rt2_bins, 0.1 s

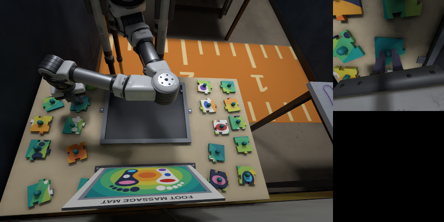R 511 -224 29, -1 0 -100, -26 96 0, 17. Base. Camera 880 69 711, -43 13 -89, 5 99 12

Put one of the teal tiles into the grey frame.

0 129 129 138 128 128 132 254 128 128 128
